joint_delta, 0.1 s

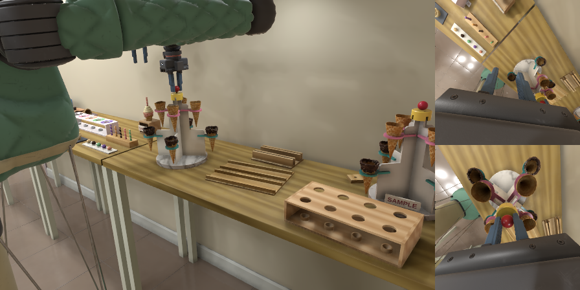R joints 94 15 -97 103 -89 83 -3, 674 149 319, 1 0 -100, 100 0 1, 24. L joints 110 69 -104 115 -82 91 85, 672 412 424, -1 0 -100, 64 -77 -1, 39. Torso joints 859. Base. Camera -132 -1004 555, 62 71 -33, 74 -67 -4

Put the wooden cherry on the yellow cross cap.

R493499494499495495500476 L501500500499501501500500 T499 B500500500
